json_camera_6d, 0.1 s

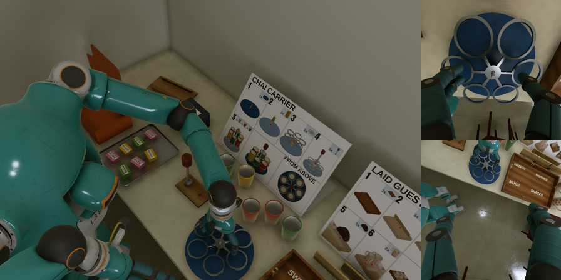R -145 266 803, 35 42 84, 85 23 -47, 126, tips 0 -75 146, 12 74 147, -12 74 147. L 28 293 1174, -1 67 75, 70 54 -47, 96, tips 0 58 146, 12 -56 147, -12 -56 147. Base. Camera 1894, 1 -65 -76
{"right": {"position": [-0.145, 0.266, 0.803], "rotation": [0.391, -0.877, 0.281, 0.852, 0.229, -0.471], "gripper": 0.126, "thumb": [0.000, -0.075, 0.146], "index": [0.012, 0.074, 0.147], "middle": [-0.012, 0.074, 0.147]}, "left": {"position": [0.028, 0.293, 1.174], "rotation": [0.716, -0.514, 0.473, 0.698, 0.539, -0.471], "gripper": 0.096, "thumb": [0.000, 0.058, 0.146], "index": [0.012, -0.056, 0.147], "middle": [-0.012, -0.056, 0.147]}, "base": [0.000, 0.000, 0.000]}

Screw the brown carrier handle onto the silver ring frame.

{"right": {"position": [-0.145, 0.266, 0.803], "rotation": [0.391, -0.877, 0.281, 0.852, 0.229, -0.471], "gripper": 0.126, "thumb": [0.000, -0.075, 0.146], "index": [0.012, 0.074, 0.147], "middle": [-0.012, 0.074, 0.147]}, "left": {"position": [0.026, 0.266, 1.164], "rotation": [0.685, -0.553, 0.474, 0.727, 0.475, -0.497], "gripper": 0.096, "thumb": [0.000, 0.057, 0.146], "index": [0.012, -0.057, 0.147], "middle": [-0.012, -0.056, 0.147]}, "base": [0.000, 0.000, 0.000]}
